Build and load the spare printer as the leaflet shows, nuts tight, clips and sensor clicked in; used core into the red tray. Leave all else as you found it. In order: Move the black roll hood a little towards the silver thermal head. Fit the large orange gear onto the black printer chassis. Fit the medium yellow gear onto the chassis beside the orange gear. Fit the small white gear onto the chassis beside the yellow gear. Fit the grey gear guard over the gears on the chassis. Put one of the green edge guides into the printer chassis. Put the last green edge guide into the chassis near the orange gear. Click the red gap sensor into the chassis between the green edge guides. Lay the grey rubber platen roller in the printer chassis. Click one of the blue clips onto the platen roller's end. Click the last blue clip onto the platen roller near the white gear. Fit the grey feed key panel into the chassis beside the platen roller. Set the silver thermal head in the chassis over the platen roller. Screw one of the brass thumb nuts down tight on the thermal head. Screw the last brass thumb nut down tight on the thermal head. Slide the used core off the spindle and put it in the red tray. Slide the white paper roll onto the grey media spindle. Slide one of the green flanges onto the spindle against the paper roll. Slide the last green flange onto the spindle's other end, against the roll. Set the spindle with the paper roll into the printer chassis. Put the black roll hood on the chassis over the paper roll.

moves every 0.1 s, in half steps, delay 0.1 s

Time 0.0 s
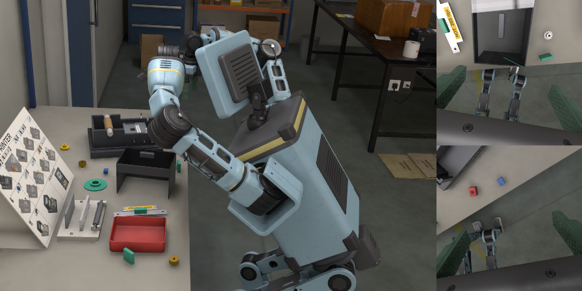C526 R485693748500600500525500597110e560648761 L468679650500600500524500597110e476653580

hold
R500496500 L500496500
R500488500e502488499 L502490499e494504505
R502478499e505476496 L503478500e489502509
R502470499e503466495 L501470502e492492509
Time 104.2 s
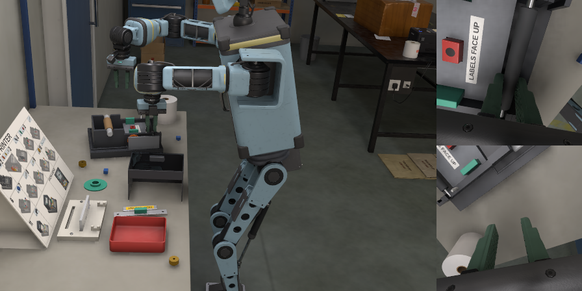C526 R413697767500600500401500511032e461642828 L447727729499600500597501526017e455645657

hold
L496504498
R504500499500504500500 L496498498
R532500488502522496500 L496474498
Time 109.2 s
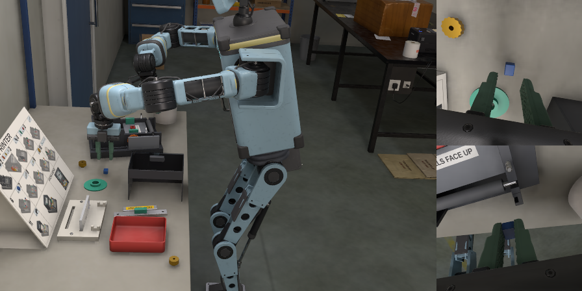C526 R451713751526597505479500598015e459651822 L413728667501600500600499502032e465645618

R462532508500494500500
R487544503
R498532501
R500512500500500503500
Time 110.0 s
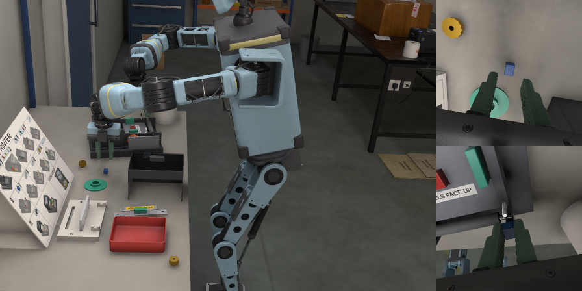C526 R442720753525597506474500596015e458653820 L413728667501600500600499502032e465645618

R498510501 L502550499500488500500
R497510500 L500542497501492502500
R499510498 L502534499
R502508499 L502528499500498500500
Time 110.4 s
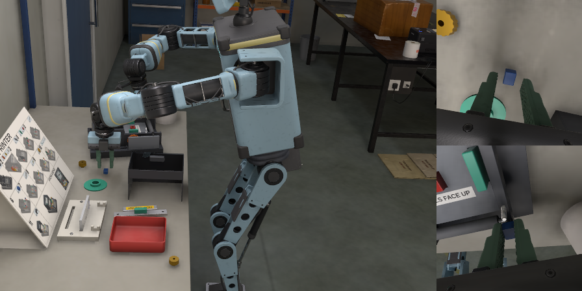C526 R442721753524597507474500596015e458653819 L413737666500600500599500510032e465651619

R500504500 L500516500
hold
hold
hold
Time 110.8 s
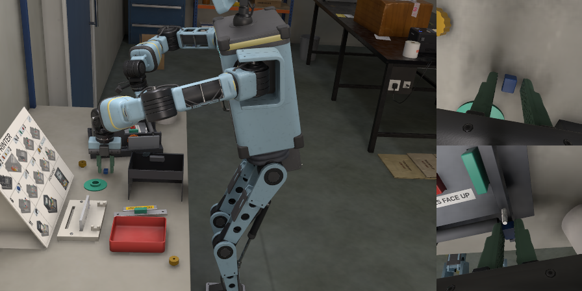C526 R442722753524597507474500596015e458654819 L413741666500600500599500511032e465653620

hold
R500508500
R500514500
R500522500
R500528500
hold
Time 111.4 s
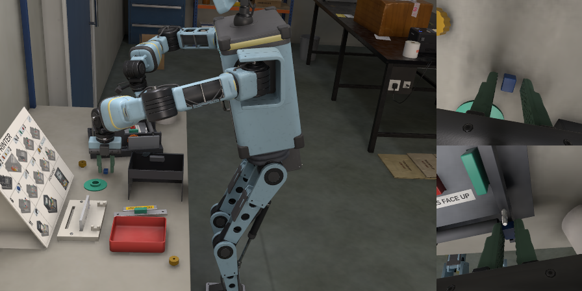C526 R442723753524597507474500596015e458654819 L414741666500600500599500511032e465653620

hold
hold
hold
R501516502
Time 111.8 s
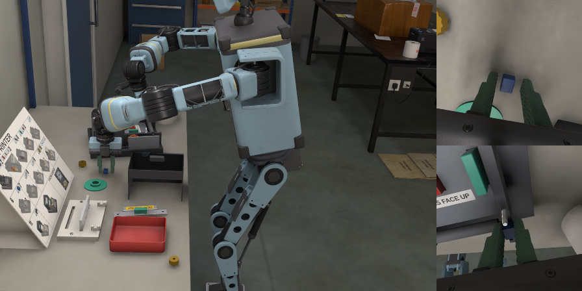C526 R442723753525597507474500596015e458654819 L414741666500600500599500511032e465653620

R501504502
R503500500
R502496499
hold
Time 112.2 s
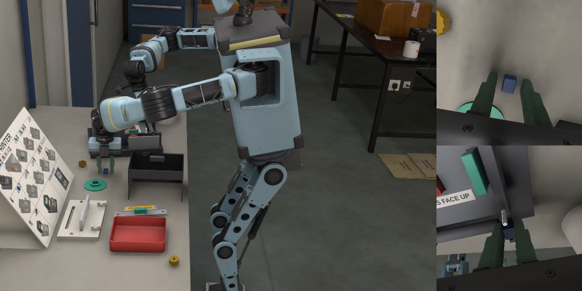C526 R442723753524597507474500596015e458655819 L413741666500600500599500511032e465653620

hold
hold
hold
R500496500500500500515 L500502500500500500468
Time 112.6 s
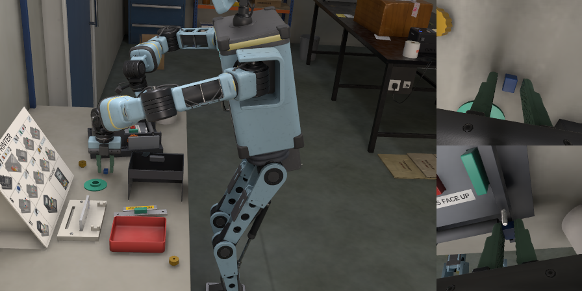C526 R442723753524597507474500596015e458654819 L413741666500600500599500511032e465653620

hold
R500498500
L501502502
R500496500 L501496502
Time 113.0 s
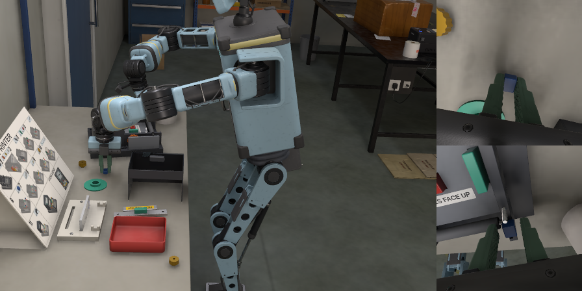C526 R442722753524597507474500596030e458654819 L413741666500600500599500511015e465653620

R498466501 L503470503500504500500
R493436504500502503500e499462511 L509440511500510500500e499460490
R467424517499508508500 L527432535500528500500
R436430533497516515500 L545440562500548500500
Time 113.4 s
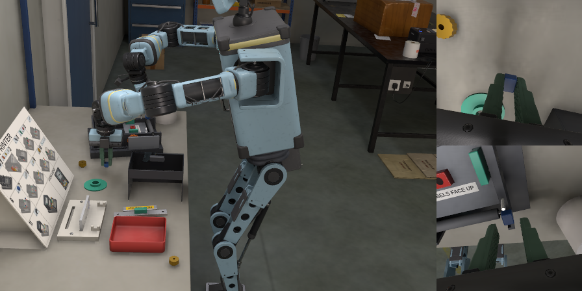C526 R440713754522597506475499597030e458650820 L415732668499600500600501505015e465649619

R413440546497524521500 L555450577499560498500
R401450550497526524500 L559456584499564498500
R406460546497524524500 L560462586502566499500e483474533
R422466538497520521500e508478512 L560462583502566499500e483472538
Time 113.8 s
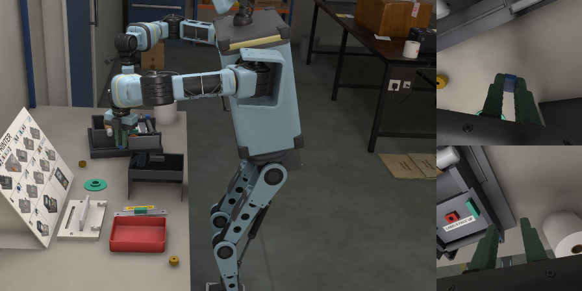C526 R419699764505600501494499600030e461642827 L428721688500600500589500455015e462640623

R456480522499512511500 L560462583500566500500e482476544
L560460583500566500500e483478551
L561464584502564499500e484482555
L557464583502564499500
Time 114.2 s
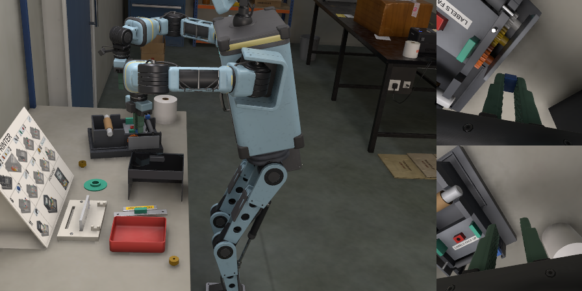C526 R413697767501600500500500600030e461640827 L440713703499600500562500421015e459637631

L553492571500556500500
L541522557500544500500
R500500500 L523544533500526500500
L508550512
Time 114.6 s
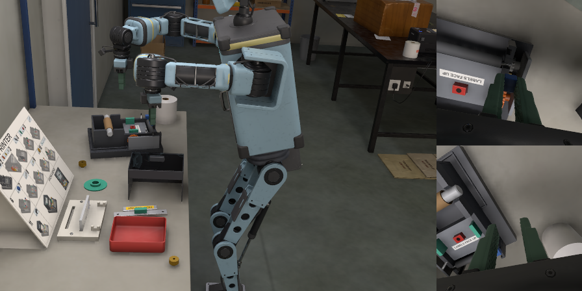C526 R413697767500600501499499600030e461640827 L450713718500600500528500404015e456636643

L501534502
hold
hold
hold
hold
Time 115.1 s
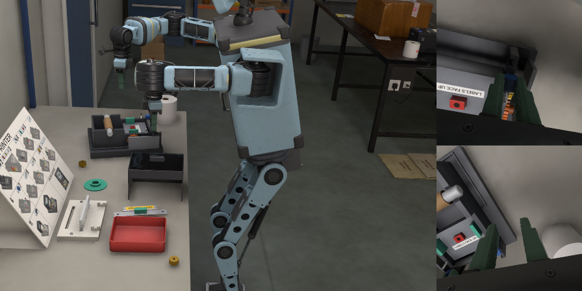C526 R413697767500600501499499600030e461640827 L450719718499600500527500404015e456641646

hold
L499504498
L499506498
L500508500
L501510502
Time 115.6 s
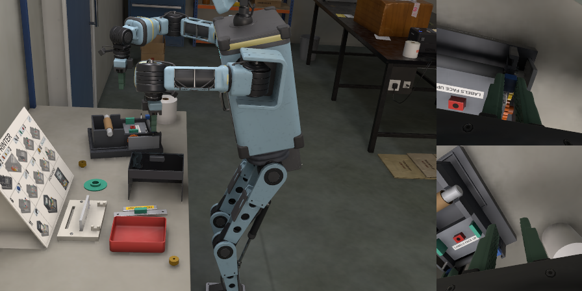C526 R413697767500600501499499600030e461640827 L450720718499600500527500404015e456641645

L501512502
L500510500
hold
hold
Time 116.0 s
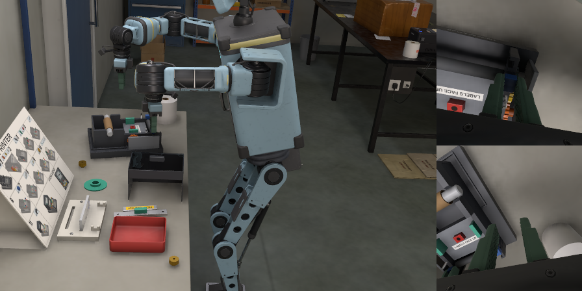C526 R413697767500600501499499600030e461640827 L450721718499600500527500404015e456642646

hold
L500512500
L500518500e500504503
L500524500e498508504
L500528500e498514501
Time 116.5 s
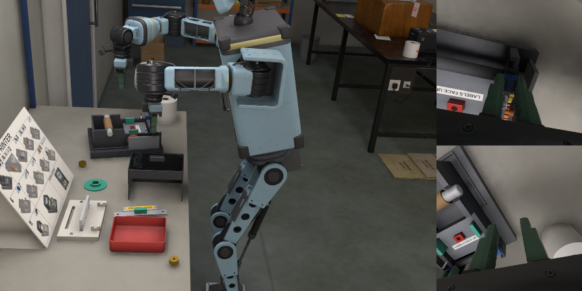C526 R414697767500600501499499600030e461640827 L450721718499600500527501404015e456642646

L500528500e498516501
Le500516503
hold
hold
L500516500
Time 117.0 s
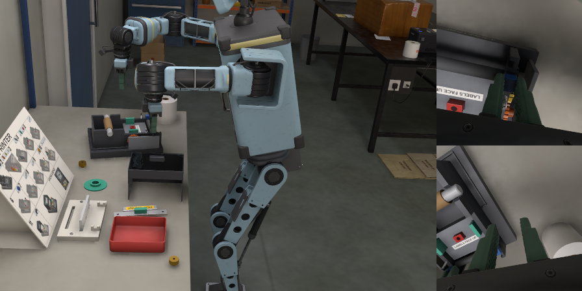C526 R414697767500600501499499600030e461640827 L450721718499600500527500404015e456642646

L500506500
L500500500
L500498500
L500496500
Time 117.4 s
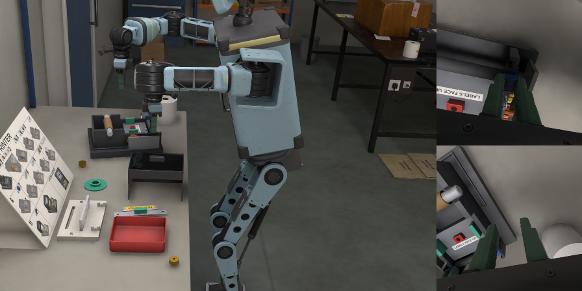C526 R413697767500600501499499600030e461640827 L450721718500600500527500404015e456642646

hold
hold
L500496500500502500515
hold
R500502500
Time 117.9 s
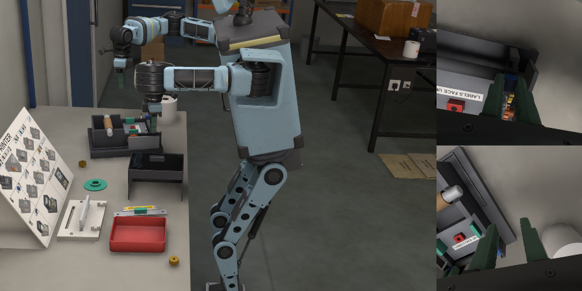C526 R413697767500600501499499600030e461640827 L450721718499600500526500403018e456642646

hold
L500498500
L502470499
L501442492500498500500
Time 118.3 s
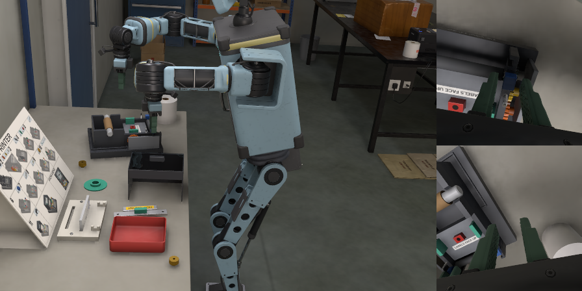C526 R413697767500600501499499600030e461640827 L450720718499600500526500403030e456641646

L496438461497496500500e509454464
L493450427493492501500
L489468401488490502500
L489482388488488502500
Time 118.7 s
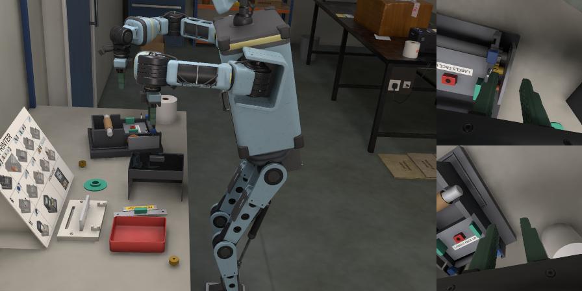C526 R413697767500600500499500600030e461640827 L449707707498600497530498405030e458633638

L488488384490488503500e534478416
L488488384488488505500e539478419
L489490383487488503500e543484424
L489488383487488503500e547486426
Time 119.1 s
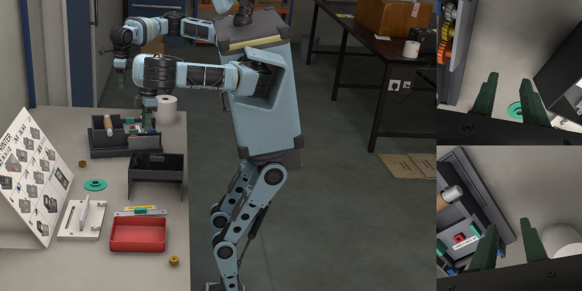C526 R413697767500600500499500600030e461640827 L447705682496599488539491408030e465628620

L488490384488488505500e551490427
L488488384488488505500e555492432
L488486384488488505500e558494435
L488488384487488506500e559498439
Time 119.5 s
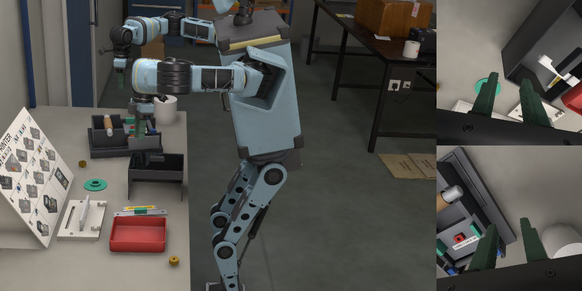C526 R413696767500600500499500600030e461640827 L444702657494598480547485413030e476626603

L488488384487488506500e561502442
L486484385488488508500e562500450
L488490384490488506500e560502457
L488488384490490506500e560508459
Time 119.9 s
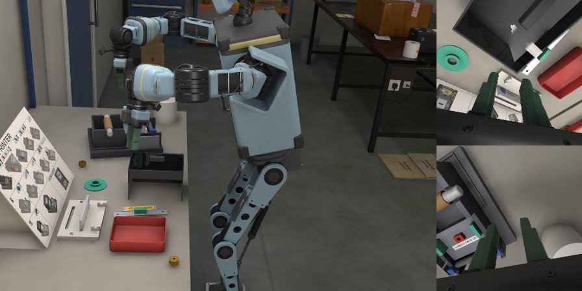C526 R413697767500600500499500600030e461640827 L442699632492595471556480419030e490626591

L488486384488490508500e558512464
L488488384488488508500e555514469
L488484384488488508500e553510473
L488486384488490508500
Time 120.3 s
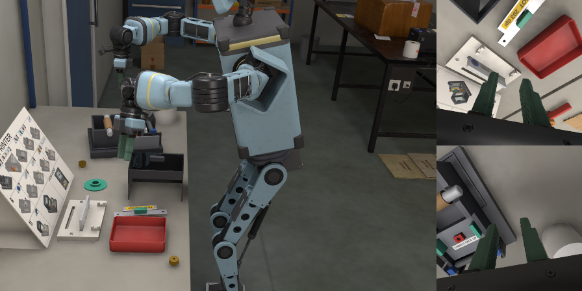C526 R413696767500600500499500600030e461640827 L439696606490592463563477426030e503628582

L488488384488490508500
L488486387489488509500
L490488398491490508500
L492490417492492506500
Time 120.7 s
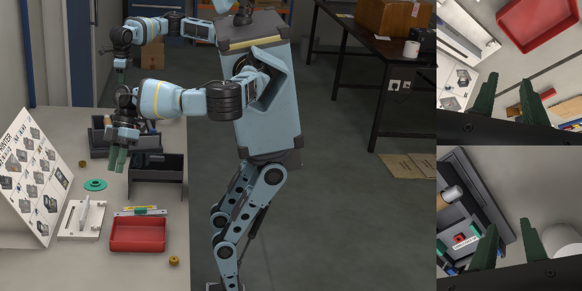C526 R413697767500600501499499600030e461640827 L437694581488589455571476433030e512631578

L494494453
L498498486
L500500500497500500500
hold
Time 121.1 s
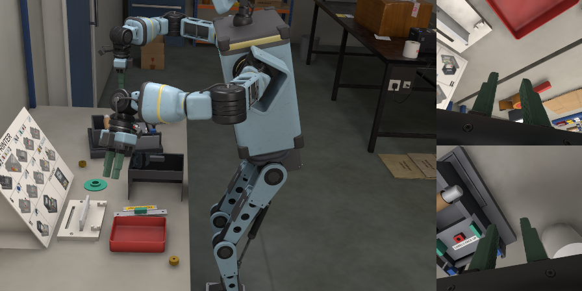C526 R413697767500600501499499600030e461640827 L436693573487587452573475436030e515632577

hold
L479524510515482505494
L456546519530462511500
L441560524537450513500
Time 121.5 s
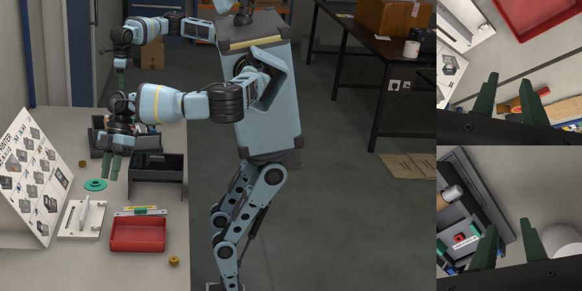C526 R414697767500600501499499600030e461640827 L432697575490591460582484445024e510632579

L440564525540444510500
L440566525541440507500
L440564525541440505500
L443558525537444500500
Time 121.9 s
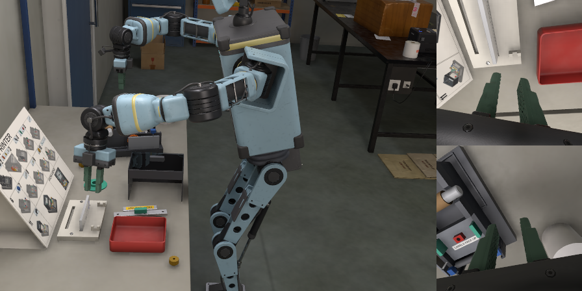C526 R413697767500600501499499600030e461640827 L420710579497598483597499478024e498635584

L450548522530452498500
L472528513517472499500
L491510502504490499500
hold
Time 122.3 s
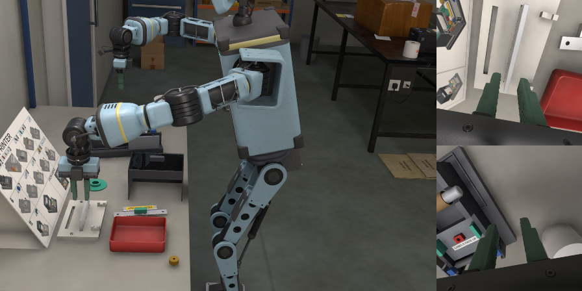C526 R413697767500600501499499600030e461640827 L411718583500600501600500506024e485643593

L502500499
hold
hold
L500498497
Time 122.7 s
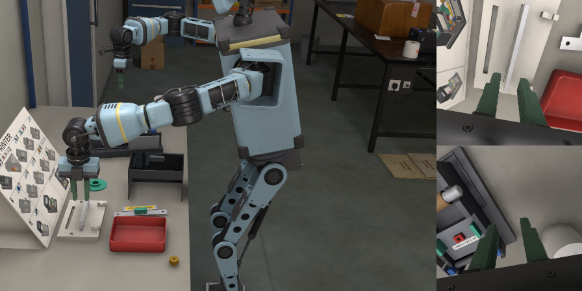C526 R413697767500600501499499600030e461640827 L412718583500600500600500506024e485643593

hold
hold
hold
L503524500
L504546499
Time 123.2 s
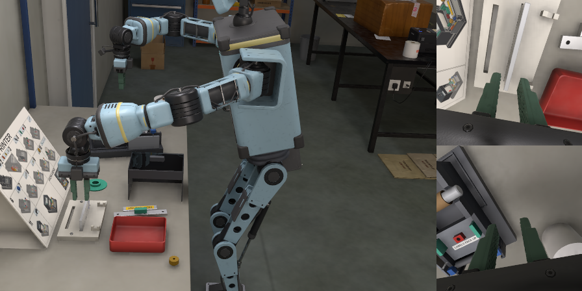C526 R413697767500600501499499600030e461640827 L412718583500600500600500506024e485643593

L504552499
L503544500501498502500
L503536500e495512507
L500528500
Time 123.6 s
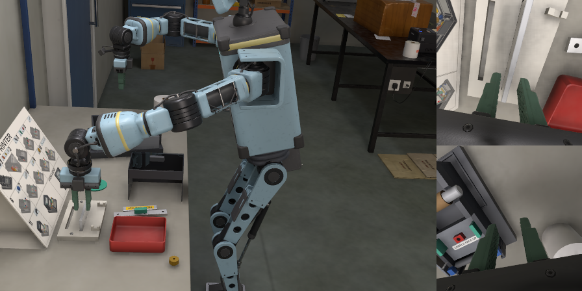C526 R413697767500600501499499600030e461640827 L413728582500600500600500507024e484648594

L500516500
hold
hold
hold
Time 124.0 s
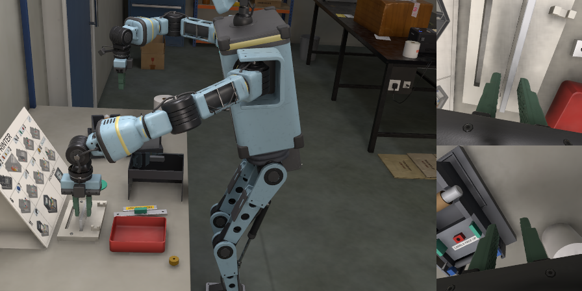C526 R413697767500600501499499600030e461640827 L413732582500600501600500507024e483649595

hold
hold
L500500500500500500476
hold
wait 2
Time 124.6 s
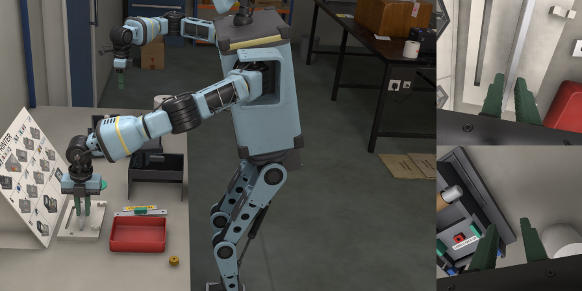C526 R413697767500600501499499600030e461640827 L413732582500600501600500507008e483649595

hold
hold
L500480500
L498448501
L500414503
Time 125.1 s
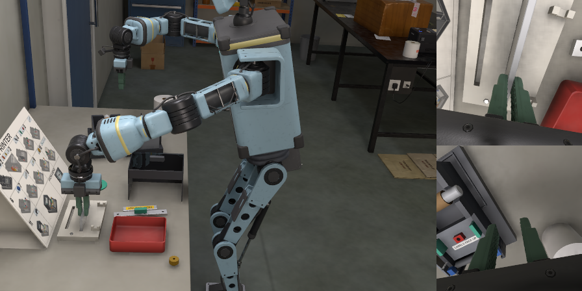C526 R413697767500600501499499600030e461640827 L413730582500600500600500507007e484649594

L504396507
L506390516e521444482
L511392528499502498500e521444485
L520408551
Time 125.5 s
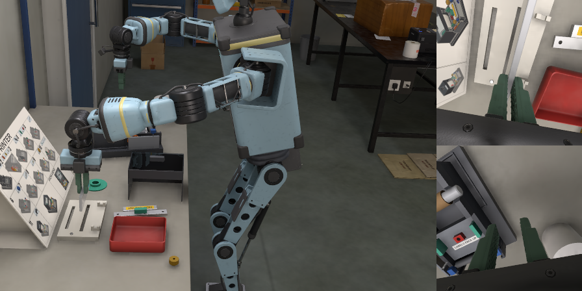C526 R413697767500600501499499600030e461640827 L413710584499600500600501507007e488638590

L529434578
L535462596
L539482604502502499500e515486493
L540494608e510486497
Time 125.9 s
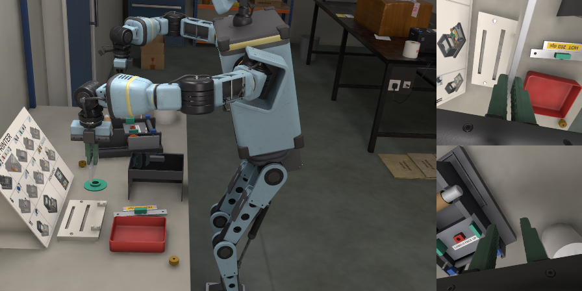C526 R413697767500600501499499600030e461640827 L419695600500600499600500506007e494631587

L541500610e501490502
L541502610e494492505
L541502610502502499500e483492511
L540504608e476490518
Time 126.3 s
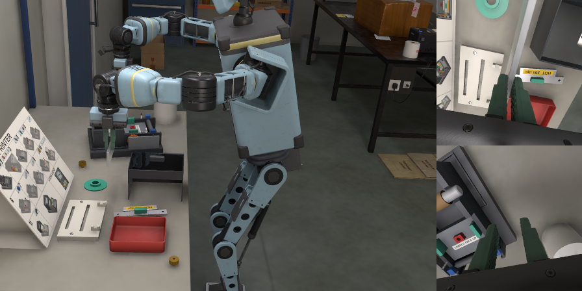C526 R413697767500600501499499600030e461640827 L428693623499600500600501505007e495629587

L538500609
L540500608
L541502610500502500500
L540500608e453486543
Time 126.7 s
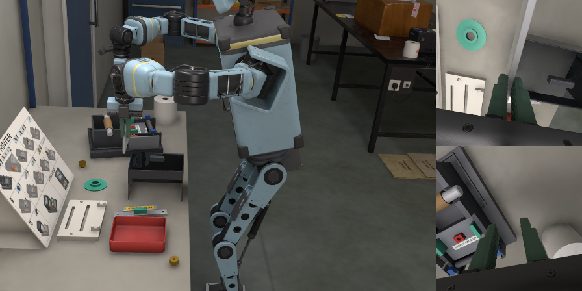C526 R413697767500600501499499600030e461640827 L436694647500600500600500504007e488627592

L540500608e449482551
L540500608502502499500e447484558
L540498608e448486563
L541500607e448490571
